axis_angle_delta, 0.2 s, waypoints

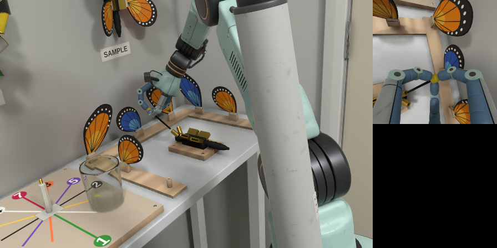R 511 -312 1037, 54 29 -79, 64 -75 16, 13, tips 0 -14 132, 13 7 132, -13 7 132. Base. Camera -161 582 1445, 48 -79 -38, -87 -48 -9

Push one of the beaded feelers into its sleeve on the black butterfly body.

position: -0.3 -0.1 -0.4; rotation: -0.56 -0.38 0.74 0.2; gripper: 0.0; thumb: 0.0 0.4 -0.2; index: -0.6 -0.3 -0.4; middle: 0.7 -0.3 -0.4
base: 0.0 0.0 0.0
